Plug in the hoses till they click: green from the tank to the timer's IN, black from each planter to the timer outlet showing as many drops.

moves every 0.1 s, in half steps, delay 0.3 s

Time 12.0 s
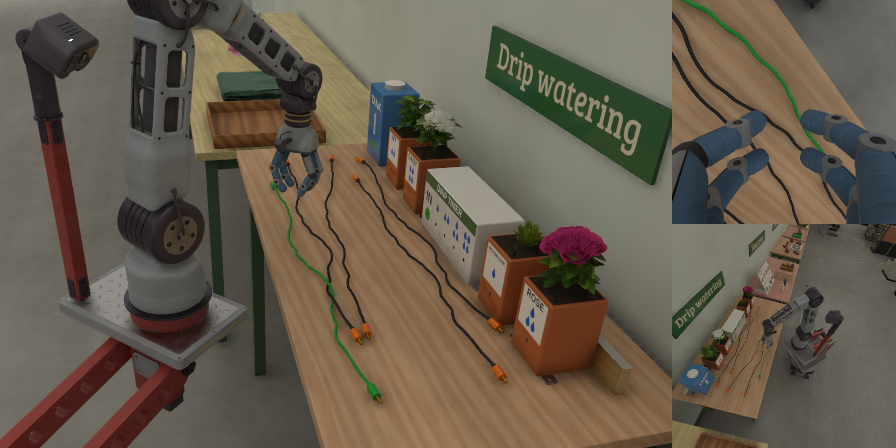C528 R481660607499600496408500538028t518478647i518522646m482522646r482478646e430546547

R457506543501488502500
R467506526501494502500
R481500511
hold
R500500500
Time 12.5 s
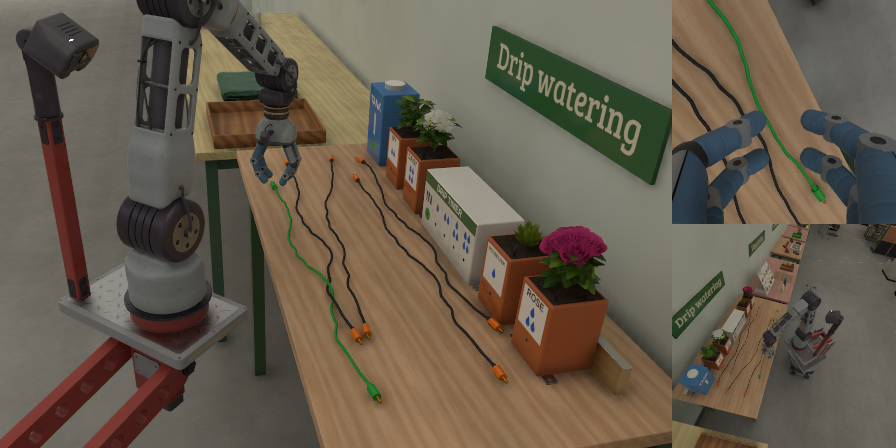C528 R468663624499600496402500522028t518478647i518522646m482522646r482478646e431548557

hold
hold
R499504508500498500500
R498510521500494500500
R499518540500490500500
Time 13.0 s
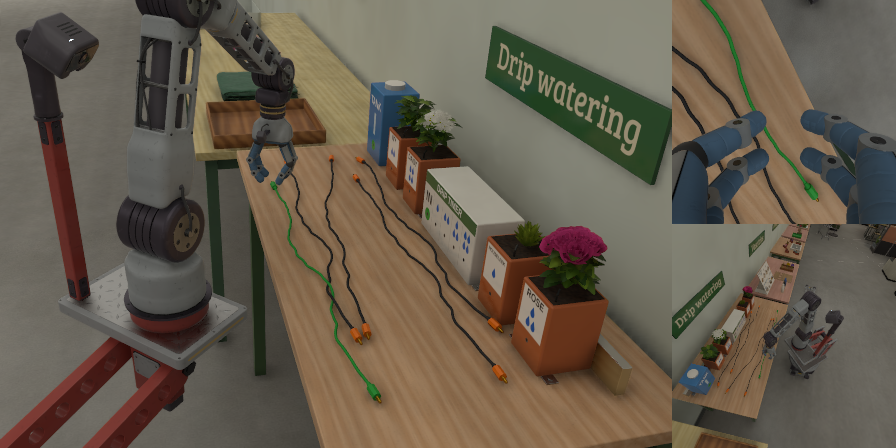C528 R466663625499600496402500522028t518478647i518522646m482522646r482478646e431548557

R498526556500486500500
R497536576500478500500
R495544590500472500500
R497550596502470499500
R496550594502470499500
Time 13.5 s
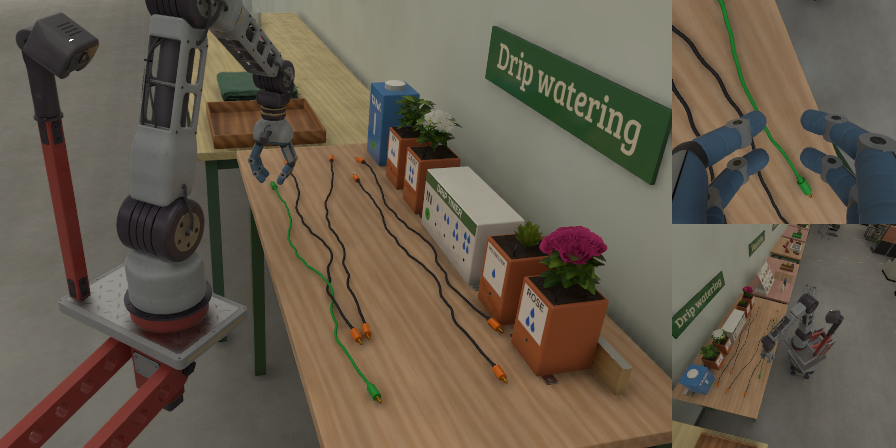C528 R466667633499600496401500514028t518478647i518522646m482522646r482478646e433550564

R497544581503474500500
R496536567501482502500
R498526546500490500500
R498518531502494499500
R499508513
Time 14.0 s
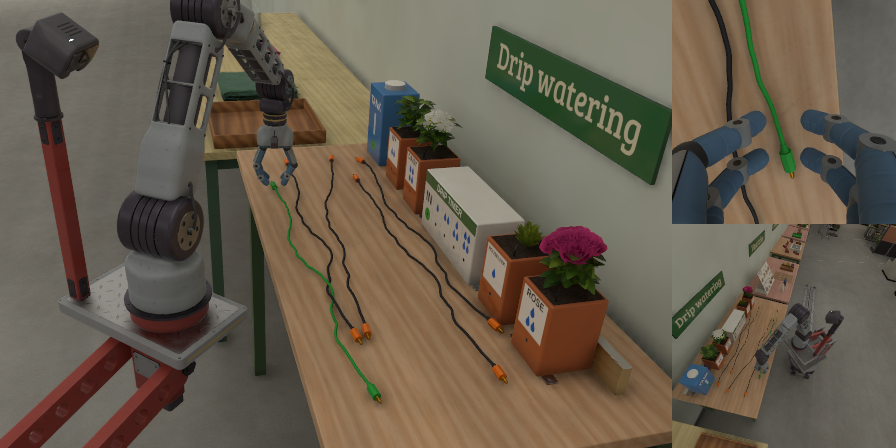C528 R466678656500600496401500490028t518478647i518522646m482522646r482478646e439559585

hold
hold
hold
R500500500500498500500
R502504499500492500500
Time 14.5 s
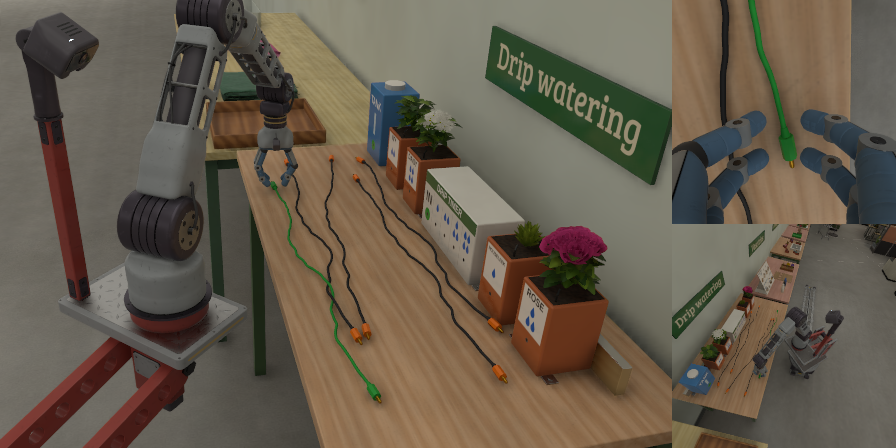C528 R465681661501600497401500486028t518478647i518522646m482522646r482478646e440563592

R500508497500484500500
R501512494500478500500
R501512494500476500500
R502512496500482500500
R502512499
R500512500
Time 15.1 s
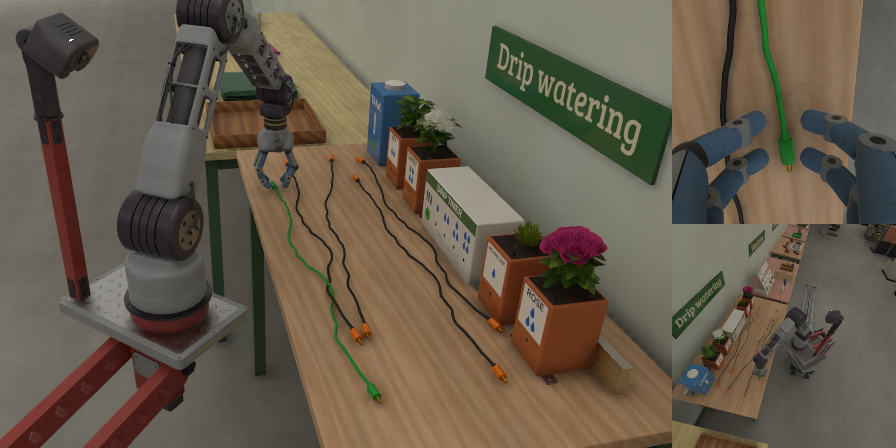C528 R465683660501600497403500477028t518478647i518522646m482522646r482478646e440563592

R500512500
R499512498
R500512500
R500512500
R500512500
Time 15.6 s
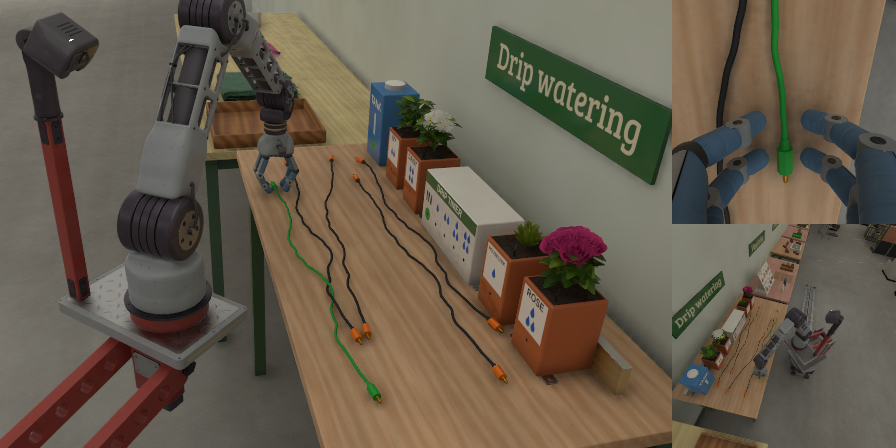C528 R466686660501600497405500469028t518478647i518522646m482522646r482478646e440564593

R500500500
hold
Rm500500501r500500501
hold
hold
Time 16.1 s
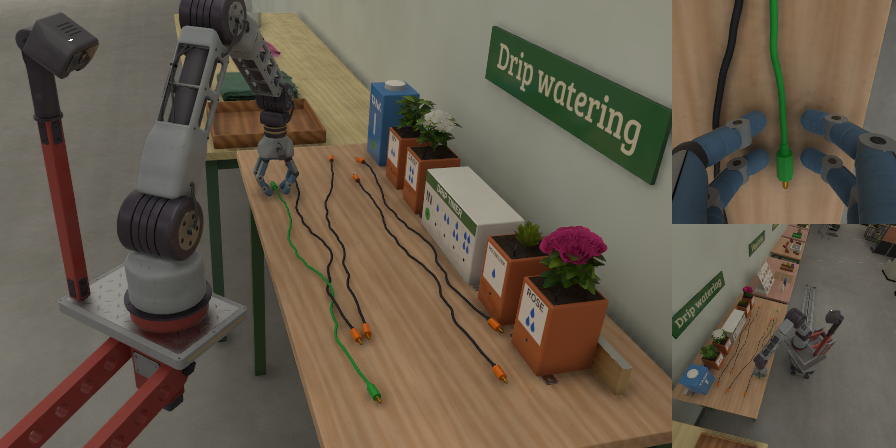C528 R466687660501600497405500469028t518478647i518522646m482522646r482478646e441564594

hold
R498502501t500503500i500498500m500497500r500502500
Rt500506500i500496500m500494500r500505500
Ri500496500
Rt500506500i500496500m500494500r500505500
Rt500505500i500496500m500494500r500505500
Rt500505500i500496500m500494500r500505500
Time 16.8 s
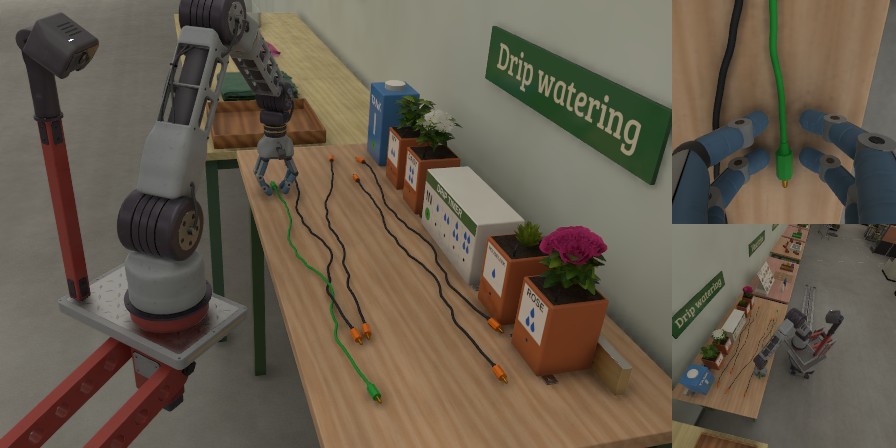C528 R465687660501600497405500469023t518481647i518520646m482520647r482480647e441564594

Rt500505500i500496500m500494500r500505500
Rt500505500i500496501m500499500r500501500
Rt500505500i500496500
Rt500506500i500495500r500500499
Rt500506499i500494499
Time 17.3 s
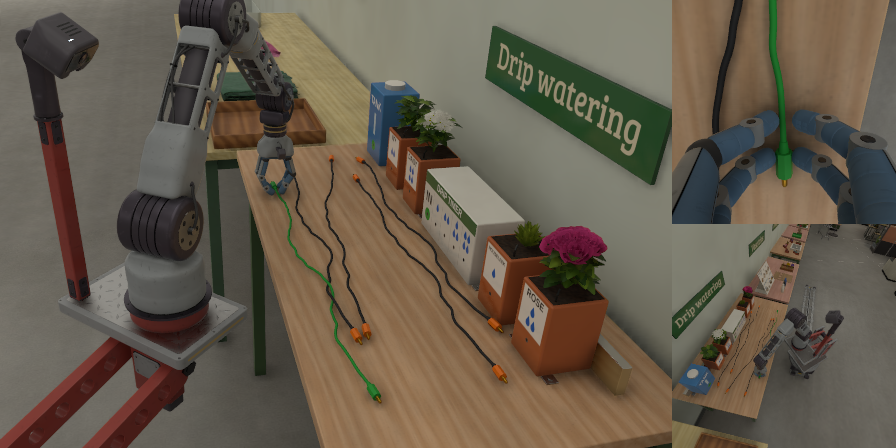C528 R465687660501600497405500469009t518490647i518514646m482514647r482485647e441564594

Rt500506500i500495500
Rt500505499i500494500
Rt500502499i500493499
Rt500504498i500496498m500498499
Rt500516492i500480490m500481492r500518493
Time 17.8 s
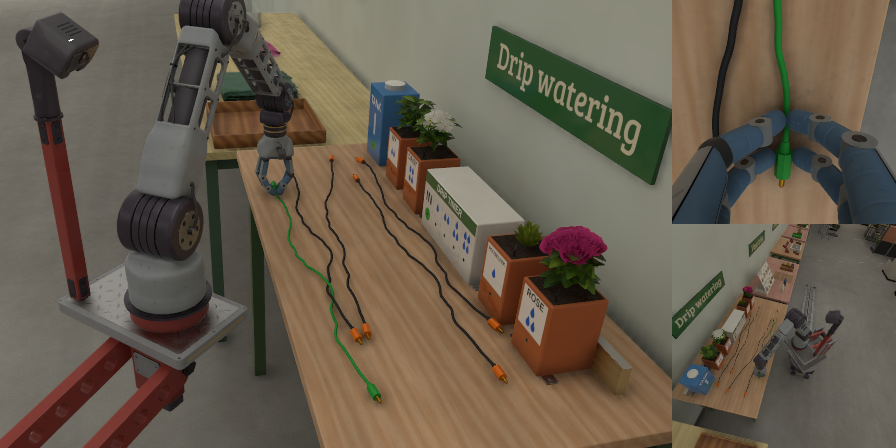C528 R465687660501600497405500469000t518495648i518510648m482514647r482484647e441564594

Rt500528483i500465477m500466480r500533482
Rt500535476i500455465m500457470r500542471
hold
hold
R502490503r500540473
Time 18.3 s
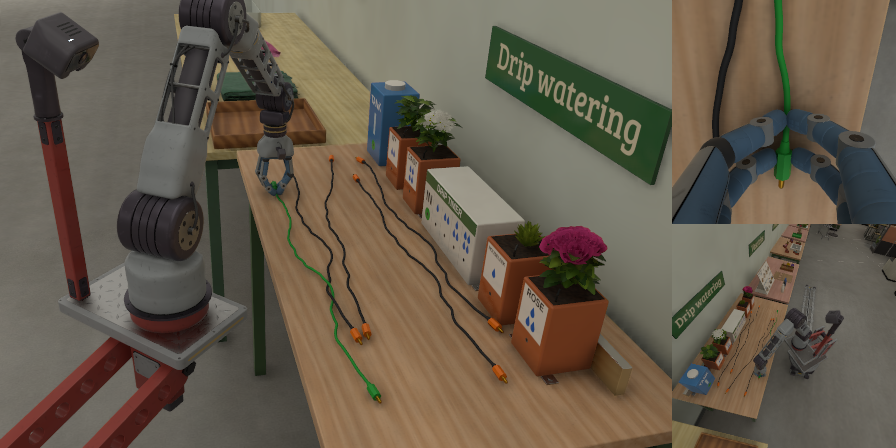C528 R465687660501600497405500469000t518496648i518510648m482512646r482486646e441564594

R505478507498502501500t500533476
R510462515501510504500
R516454523500518507500
R527452535500528510500
R533460546499534513500
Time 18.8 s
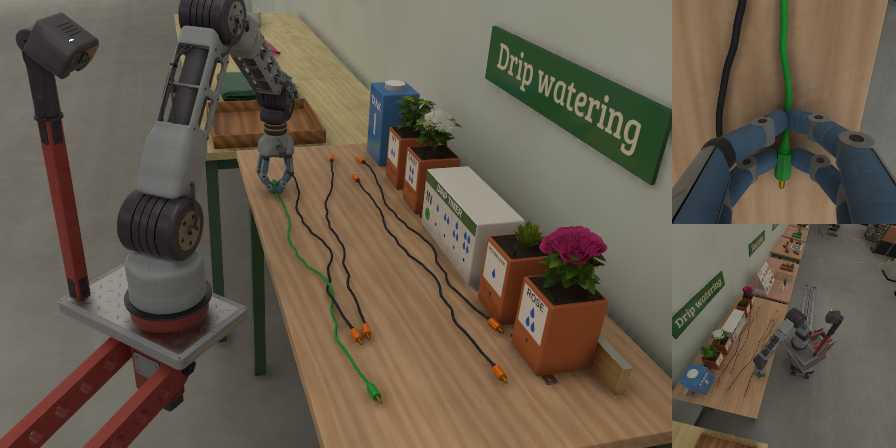C528 R466685661501600497405500469000t518497648i518510648m482512646r482487646e441564593

R536472550502536513500
R536482550502536513500
R535490549502538513500
R535496546504538512500
R533498546505538511500t500530478m500459471
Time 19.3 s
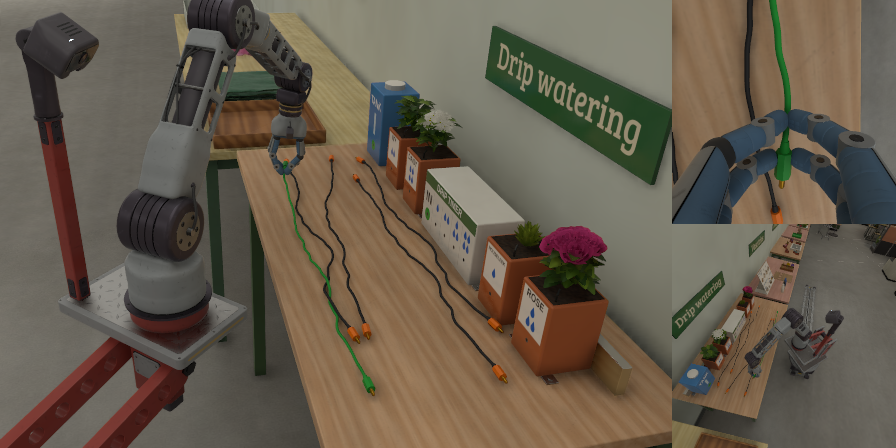C528 R472675669491600498401491493000t518497647i518510648m482512646r482487646e445566595

R533500546505538511500
R530502545507538513500
R530502542508536511500
R529500543508536511500
R530502545509538509500
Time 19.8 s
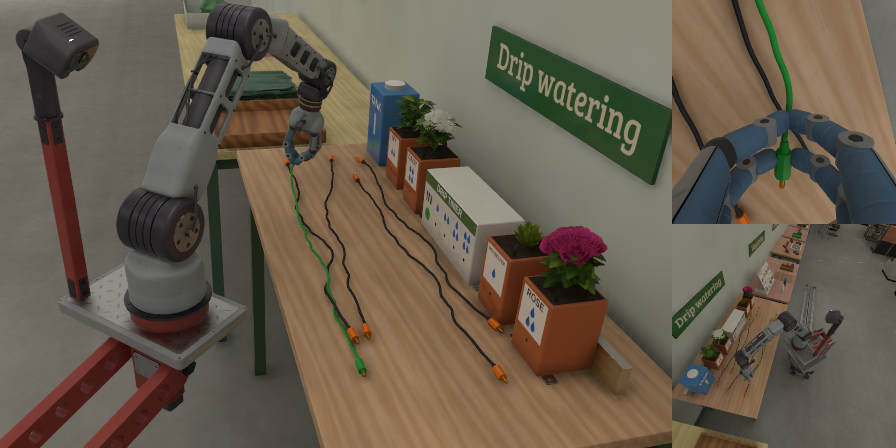C528 R481674681482598506405481524000t518499646i518509648m482512646r482487646e453574601

R531502544509538509500
R529502543511538509500
R529502543511538509500
R531504544510538507500
R534506544510538507500
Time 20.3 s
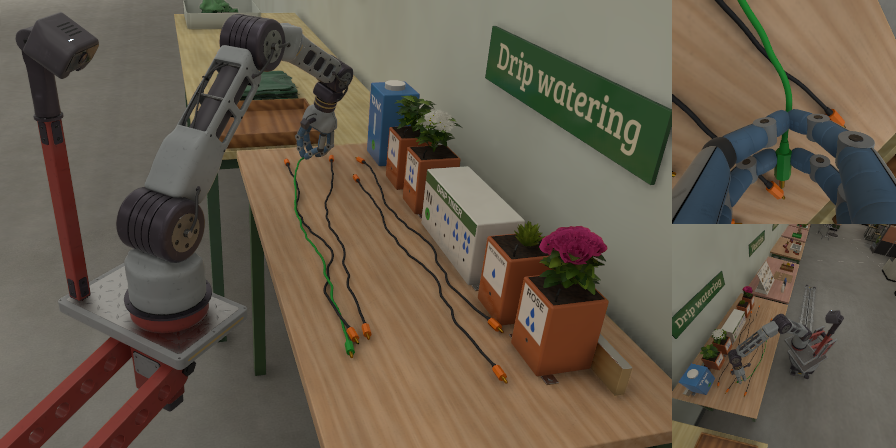C528 R488674693477595519420470552000t518499646i518509648m482512646r482487646e459579605

R535506546512538506500
R538508546513538505500
R541508547512536503500
R545512549512536503500
R548514549512536503500
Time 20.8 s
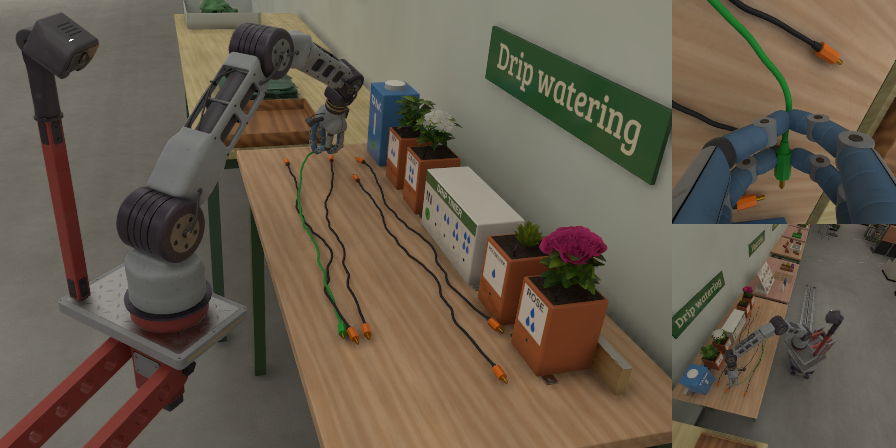C528 R497675704479591535443459571000t518499646i518509648m482512646r482487646e463584607

R548516547511534502500
R545514539510528500500
R537512530
R527508520503506500500
R514506510
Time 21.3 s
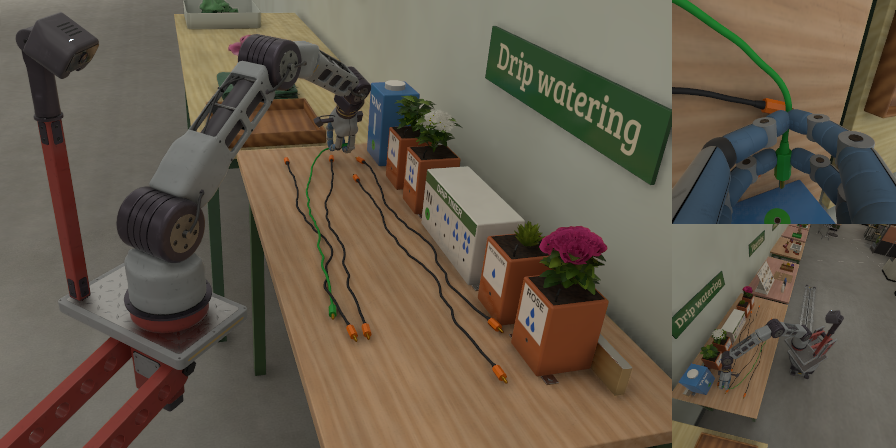C528 R508678716490586549468450581000t518499646i518509648m482512646r482487646e467591611

R505502504
R500500500502500499500
hold
hold
hold
